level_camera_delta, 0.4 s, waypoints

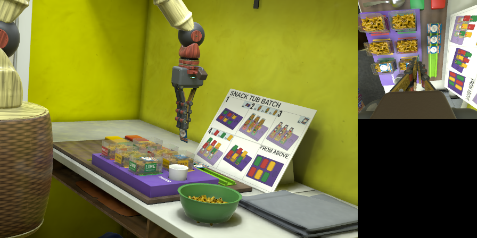R 49 353 1843, 1 100 1, 84 -2 55, 1. Base. Camera 1314, 2 18 98, 100 -9 0

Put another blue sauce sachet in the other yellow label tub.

R372500467499498501499 B500500500
